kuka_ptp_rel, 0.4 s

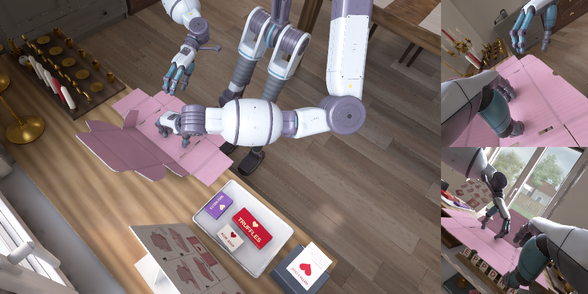R joints 19 56 -73 129 -53 -56 94, 406 -109 823, 54 16 -83, 80 22 56, 81, tips 21 7 153, 30 109 154, 6 109 154. L joints 41 34 -52 98 70 -64 -46, 552 40 782, 0 0 -100, -6 100 0, 62, tips 21 -17 153, 30 -99 154, 6 -99 154. Torso joints 551. Camera 956 562 1720, -44 -34 -83, -68 73 6

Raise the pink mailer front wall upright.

R: PTP_REL {A1 -6.10, A2 -8.47, A3 -2.46, A4 -10.25, A5 -23.75, A6 -3.35, A7 10.54}
R: GRIP(80.7)
L: PTP_REL {A1 0.00, A2 -0.01, A3 -0.02, A4 0.03, A5 -0.06, A6 -0.01, A7 0.06}
L: GRIP(59.1)
L: SET_thumb({thumb_x -0.4, thumb_y 1.5, thumb_z 0.9})
L: SET_index({index_x -0.9, index_y -0.6, index_z 1.0})
